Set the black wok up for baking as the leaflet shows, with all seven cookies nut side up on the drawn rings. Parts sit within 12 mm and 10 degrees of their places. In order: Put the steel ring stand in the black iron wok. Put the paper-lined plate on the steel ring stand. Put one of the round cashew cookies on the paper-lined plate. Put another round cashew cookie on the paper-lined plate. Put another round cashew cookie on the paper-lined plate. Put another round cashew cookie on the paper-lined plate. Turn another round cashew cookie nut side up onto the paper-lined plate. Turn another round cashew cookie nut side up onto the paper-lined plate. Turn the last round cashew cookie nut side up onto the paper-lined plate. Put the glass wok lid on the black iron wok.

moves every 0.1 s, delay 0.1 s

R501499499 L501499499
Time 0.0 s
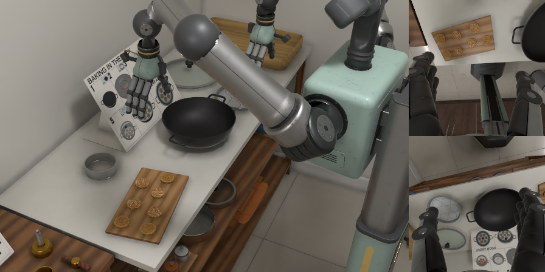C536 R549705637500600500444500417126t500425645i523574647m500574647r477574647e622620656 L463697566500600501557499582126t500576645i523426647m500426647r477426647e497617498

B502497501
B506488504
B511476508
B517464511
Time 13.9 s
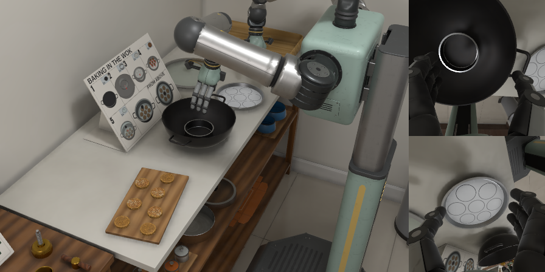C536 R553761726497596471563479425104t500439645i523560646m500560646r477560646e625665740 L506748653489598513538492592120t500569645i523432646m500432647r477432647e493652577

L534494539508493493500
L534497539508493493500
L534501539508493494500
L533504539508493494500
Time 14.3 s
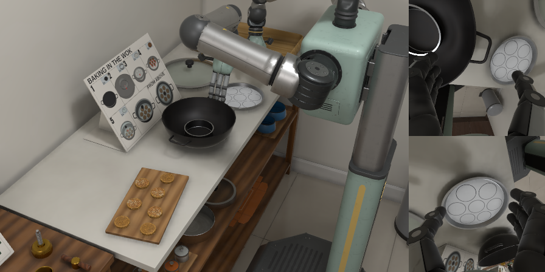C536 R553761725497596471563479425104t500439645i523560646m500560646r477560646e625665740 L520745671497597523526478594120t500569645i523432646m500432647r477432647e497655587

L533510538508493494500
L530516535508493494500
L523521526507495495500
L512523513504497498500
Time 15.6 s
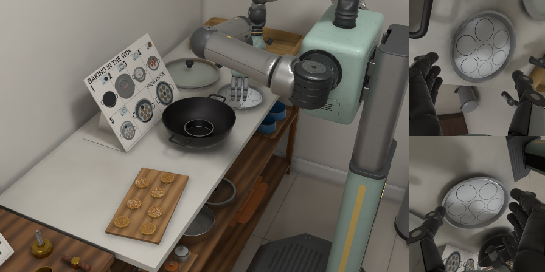C536 R553762726497596471563479425104t500439645i523560646m500560646r477560646e625665740 L538759692504593537510463592120t500569645i523432646m500432647r477432647e503671602

R500532504e491517501 L503532507
R501527501e492511501 L502528504
R500518498 L501519501
R500508498 L501509499
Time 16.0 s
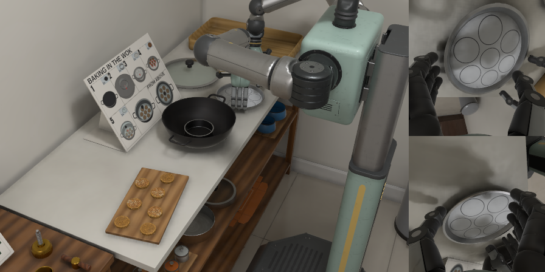C536 R553776728497596471563479425104t500439645i523560646m500560646r477560646e622671741 L539772696505593537510463592120t500569645i523432646m500432647r477432647e506679605

R501502498
hold
hold
R500499495 L500499503
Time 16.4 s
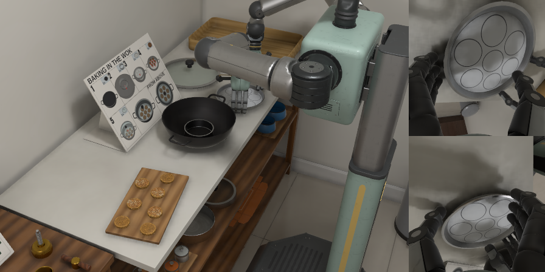C536 R553778727497596471563479425104t500438645i523560646m500560646r477560646e621672741 L539775696504593537510463592120t500569645i523432646m500432647r477432647e506681606

R500499491 L501499506
R500499491 L502499506
R500499493 L501499504
R500499494 L500499503
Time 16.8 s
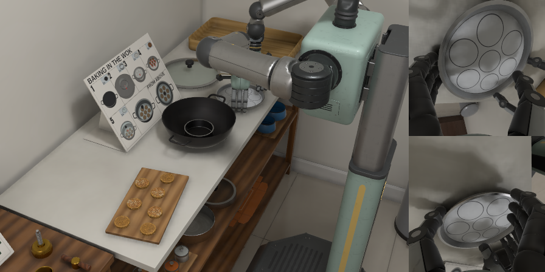C536 R552778725497596471563480425104t500438645i523560646m500560646r477560646e621673741 L539775698504593537510463592120t500569645i523432646m500431646r477432647e508681607

hold
R499499496t500503500 Lm500504502r500501500
Li500501501m500505502r500502500
R500496497t500504500 L501496500m500506502
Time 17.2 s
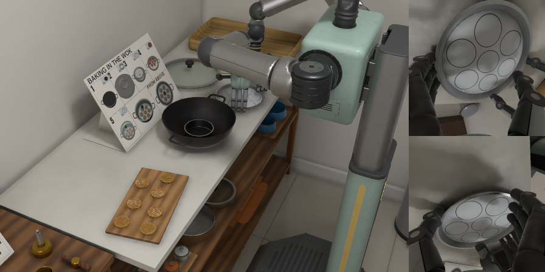C536 R552778724497596471562480424107t500436644i523560646m500560646r477560646e621673741 L539775699504593537510463592123t500569645i523431646m500428645r477430646e508681608

R501492497t500505501 L501492500i500502501
R500487497 L501487500i500503501m500507503r500503501
R500484497t500506501 L501483500m500508503
R500482497 L501481500
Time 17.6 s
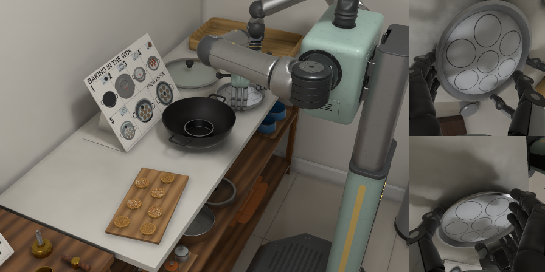C536 R552776724497596471562479424106t500436644i523560646m500560646r477560646e622672741 L539773699504593537510463592123t500569645i523431646m500429646r477431646e508680608

R500482497t500506502 L501482501m500509502r500503501
R500488497t500507502 L501488501i500503500m500509502e501491502
L501494501m500510502r500504501
Rt500508502
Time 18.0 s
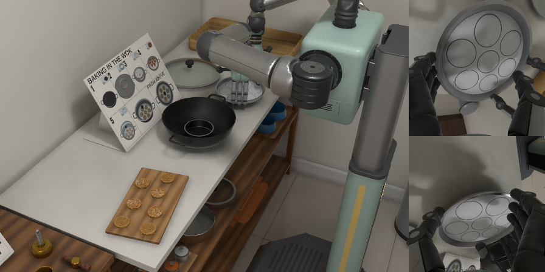C536 R552769724496596471562480424106t500436644i523560646m500560646r477560646e624670741 L539767699504593537510463592122t500569645i523432647m500430646r477431646e508676607

R500498497 L501497501501500500500m500510503
R500496496 L501496500m500510503
R498489493 L499489497i500502501
R495481489t500508501 L497480494m500511503
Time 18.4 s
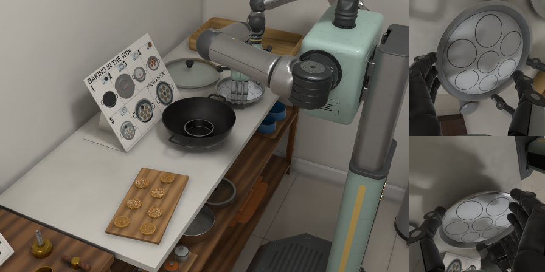C536 R552769724497596471562479424105t500438645i523560646m500560646r477560646e624670741 L539766698504593536510463592122t500569645i523432646m500430646r477432646e508675607

R492471485 L494470490
R491464480e493485498 L492463485m500511503
R486461474 L488460479m500512503
R483464469 L484464473
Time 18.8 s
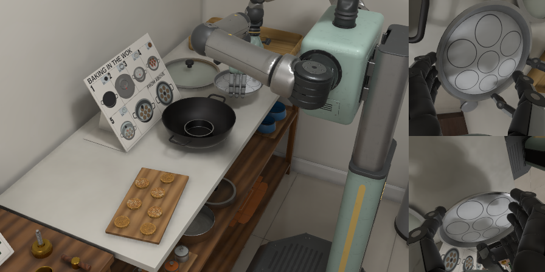C536 R549756719496596472562480424104t500439645i523560646m500560646r477560646e623666740 L535753693504593537510463592121t500569645i523432647m500431646r477432646e504668602

R478476461 L478476466
R474489455499497500500t500506501 L475488460501499500500m500512503r500503501
R472497453 L474496457
R472498452e460494491 L473498457
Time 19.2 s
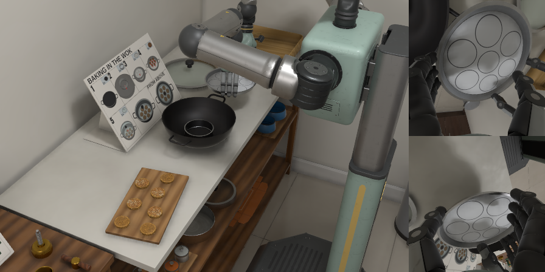C536 R539749703497596471562479425103t500439645i523560646m500560646r477560646e614662739 L526745677504593537509463592121t500569645i523433647m500431646r477432646e495662587

R473498453e460494489 L474498457m500513503
R474498452e459498487 L475498457i500501501
R473499452e458498484 L474498456
R472498452500498501500e457498481 L474498457r500502501
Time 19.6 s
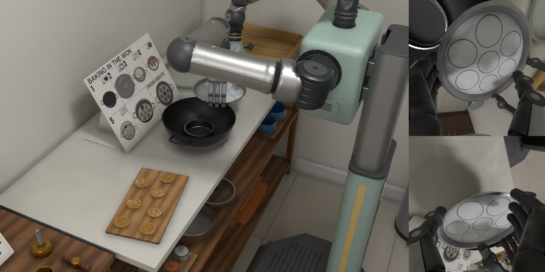C536 R527749684497596471563479425103t500439645i523560646m500560646r477560646e598660735 L514746658504593537509463592120t500569645i523433647m500432646r477433647e488662566

R473498453t500505501 L474498458i500500499
R474499454 L475498458
R476499458 L478498462i500499499e502500456
R480499465 L482499469500499500500e503499465
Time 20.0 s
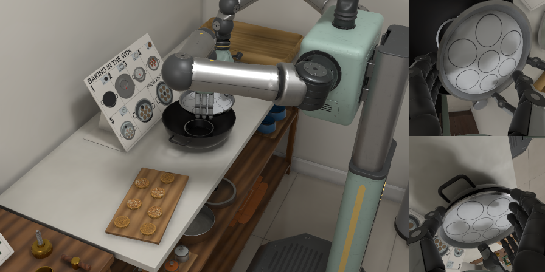C536 R515749666497596471563479425104t500439645i523560646m500560646r477560646e581660726 L502745640504593537509463592120t500569645i523433647m500432646r477433647e486663544

R486502475 L488502479r500501500
R492505484 L493506488
R498504492 L498504496
Lr500499500
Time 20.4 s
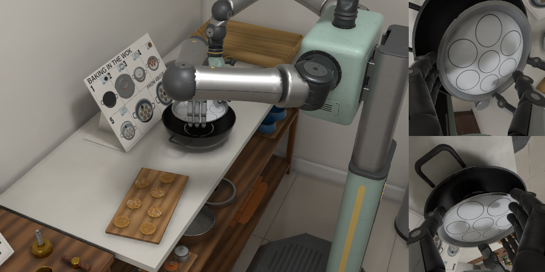C536 R510750657497596471563479425103t500439645i523560646m500560646r477560646e571660720 L497747631504593537509463593119t500569645i523432646m500432647r477433647e487664533

hold
hold
R500498497 Lm500511503
hold
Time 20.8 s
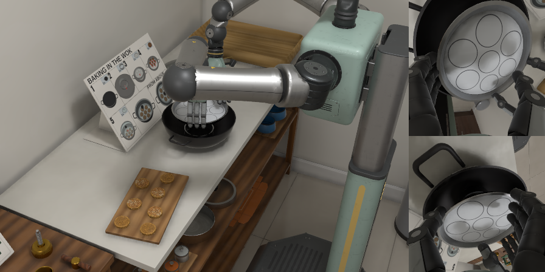C536 R510751657497596471563479425103t500439645i523560646m500560646r477560646e571661720 L497747631503593537509463593119t500569645i523432646m500432647r477432647e487664532

R500502497 L500502501
R499507497 L499507501
R498513497t500504500 L499513500
R498519497 L499518500
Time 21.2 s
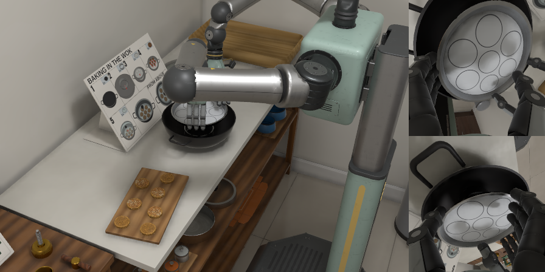C536 R509753657497596471563479425103t500439645i523560646m500560646r477560646e570662720 L496750631503593537509463593120t500569645i523432646m500432647r477432647e487665532

R500522497 L500522501
R501523497t500504501 L501523501
R501520498 L502519502
R501516498 L502515501
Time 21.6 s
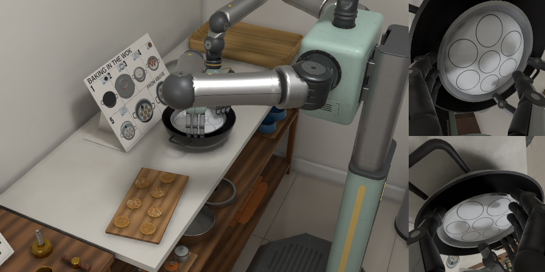C536 R509763656497596471563479425104t500438645i523560646m500560646r477560646e568667719 L496760630504593537509463593119t500569645i523432646m500433647r477432647e487670533

R501512497 L502512501
R501509497 L502509501m500510502
R501506498 L502505502
L501501502
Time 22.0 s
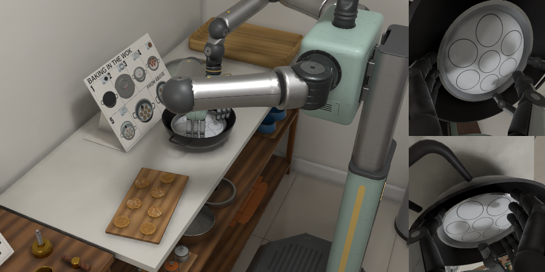C536 R509768656497596471563479425104t500438645i523560646m500560646r477560646e568671718 L496765630504593537509463593120t500569645i523433647m500432647r477432647e486674533

hold
Li500499500
Lm500510503
R501500500 L501499501
R501500501 L501499500i500498500
R501500502t500503501e499498499 L501499499
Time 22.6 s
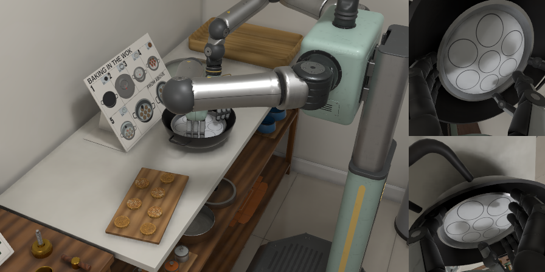C536 R509768656497596471564480426103t500440645i523560646m500560646r477560646e568671718 L496765630503593537509463593119t500569645i523433647m500432647r477433647e486674534

R502500503e499497499 L501499498r500499499e502499498
R502499503 L500498497i500496499e500497496
R502496504t500499500 L500496496m500508502e501496496
R502493505 L500492495i500494498m500506502r500496499
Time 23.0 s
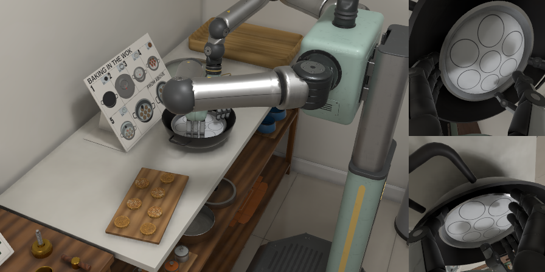C536 R509768657497596471564479426100t500443646i523560646m500560646r477560646e568670719 L496765629503593537508463592116t500569645i523435648m500436648r477435647e487674532

R503490506t500497499 L501490493m500504501r500495499
R501481508t500496499 L501481491i500493497m500502500r500494498
R501471510t500495499 L500473489i500492497m500501500r500494498
R501463512t500493498 L499465486i500491496m500494498r500493497
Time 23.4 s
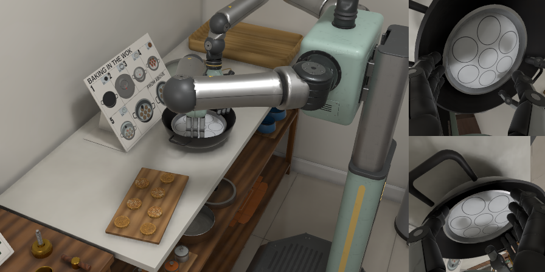C536 R509762659497596471565479427099t500443646i523560646m500560646r477560646e570668720 L495759627503592538509462592112t500569645i523435648m500440649r477435648e487671530

R501459513 L500461485m500493498r500495498
R502464512t500496499 L500465487i500496498r500498500
R502473510t500499500 L500473489i500502501r500502501
R501483507 L500482493i500504502r500503501
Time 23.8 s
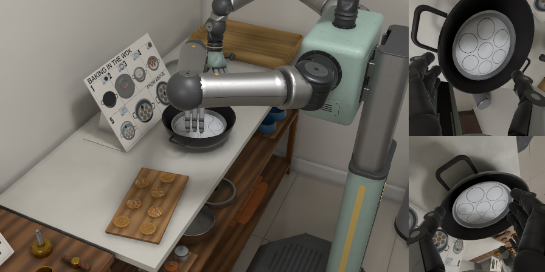C536 R509748664497596471564480426105t500438645i523560646m500560646r477560646e575659722 L495745622503593538509462592118t500569645i523428645m500434647r477429645e490664522

Rt500501500 Li500504502
R501498500
hold
hold
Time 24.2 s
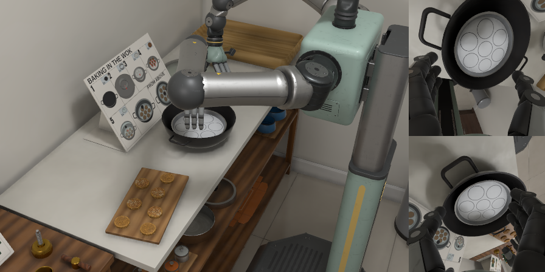C536 R510744666497596471564479426104t500438645i523560646m500560646r477560646e576657723 L495741620504593537508463592119t500569645i523432647m500433647r477432646e491662520

hold
L502499500
R502499501 L503499500
hold
hold
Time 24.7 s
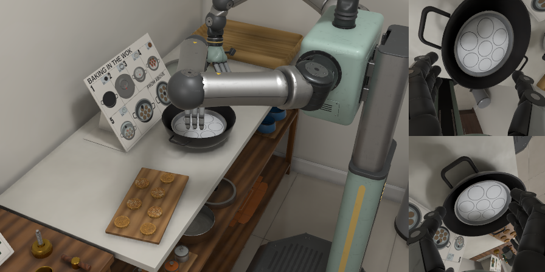C536 R510744666497596471564479426104t500438645i523560646m500560646r477560646e576657723 L495741620504593537509463592119t500569645i523432647m500433647r477432646e491662520

hold
L501499500m500499500
Lt500501500i500494498m500498500r500494499
Lt500503500i500481493m500496500r500486495
Lt500505500i500477490m500495500r500474489
Lt500505500i500477488m500496500r500474487
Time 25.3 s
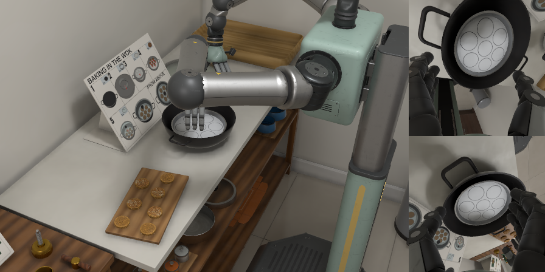C536 R510744666497596471564479426104t500438645i523560646m500560646r477560646e576657723 L495741620504593537509463592124t500571645i523421643m500430647r477423644e491662520

Li500484490r500480487
L501499500m500499500r500489492
Li500494496
Li500495497
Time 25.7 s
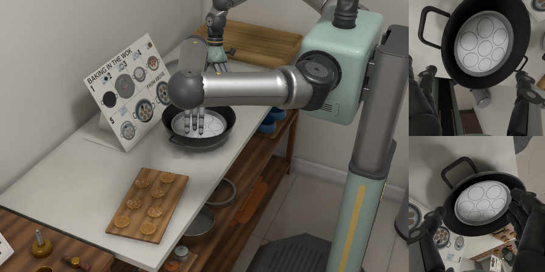C536 R510744666497596471564479426104t500438645i523560646m500560646r477560646e576657723 L495741620504593537509463592126t500576645i523401632m500426647r477399630e491662520

R503499501 L500500497500499500500t500498500m500502500
R509497508502497500500 L496501486498495499500t500494500m500506500
R516495517504494500500 L492504473495489498500t500491500m500509500e505499486
R523492525506492501500 L487505460493483498500t500490500m500510500e509497480
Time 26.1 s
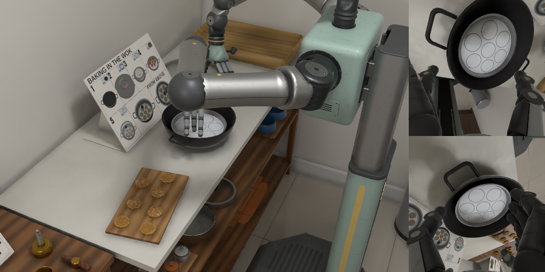C536 R512743669498596473566481428104t500438645i523560646m500560646r477560646e577657724 L494741617503593535503465593124t500572645i523399630m500430647r477397629e491662519

R528491530507490501500e522486509 L485507452491481498500t500490500m500510500
R531491533508489501500e524485509 L483507449490480497500t500491500m500510500
R531490533508489501500 L483507450491479497500m500511500
R531491534508488500500e526483506 L482508450490479497500t500494500m500511500e509500482
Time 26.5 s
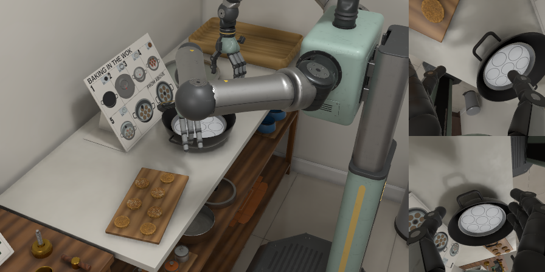C536 R524740682499599483577490437104t500438645i523560646m500560646r477560646e587651728 L486745596498597523474477594101t500561646i523399631m500443647r477397629e496662508

R530491534508489500500e526481504 L482509450490480497500t500494499m500511499e510495486
R530491533508489501500e527486505 L482509450490480497500t500493499m500511499e510492487
R529492530507490501500 L483510450491481497500t500492499m500511500e509497487
R523494523506492500500 L483513450492484498500t500492500m500505501e509505486
